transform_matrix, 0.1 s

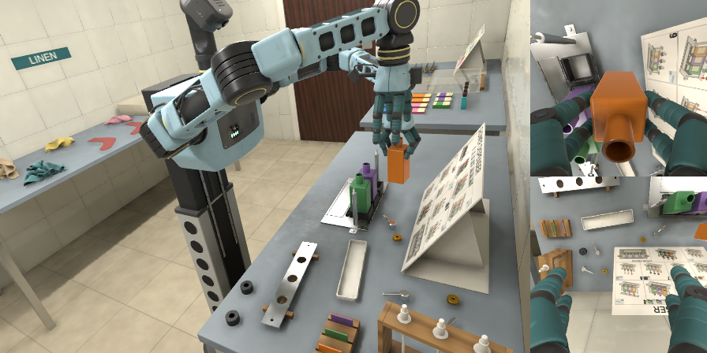R 543 -32 403, 0 0 -100, 0 100 0, 112, tips 19 -66 131, 19 66 131, -19 66 131, -19 -66 131. L 501 283 195, 0 -1 -100, 98 -20 0, 48, tips 19 32 130, 19 -32 131, -19 -32 131, -19 32 131. Base. Camera 683 -747 686, -50 73 -46, 86 49 -17
right matrix: -1.000 0.000 -0.003 0.543 0.000 1.000 -0.002 -0.032 0.003 -0.002 -1.000 0.403; gripper: 0.112; thumb: 0.019 -0.066 0.131; index: 0.019 0.066 0.131; middle: -0.019 0.066 0.131; ring: -0.019 -0.066 0.131
left matrix: 0.199 0.980 0.003 0.501 0.980 -0.199 -0.005 0.283 -0.005 0.004 -1.000 0.195; gripper: 0.048; thumb: 0.019 0.032 0.130; index: 0.019 -0.032 0.131; middle: -0.019 -0.032 0.131; ring: -0.019 0.032 0.131
base: 0.000 0.000 0.000

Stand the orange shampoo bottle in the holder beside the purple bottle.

right matrix: -1.000 0.000 -0.003 0.543 0.000 1.000 -0.003 -0.031 0.003 -0.003 -1.000 0.403
left matrix: 0.122 0.993 0.002 0.462 0.993 -0.122 -0.006 0.299 -0.005 0.003 -1.000 0.244; gripper: 0.033; thumb: 0.019 0.013 0.126; index: 0.019 -0.002 0.122; middle: -0.019 -0.002 0.122; ring: -0.019 0.002 0.122
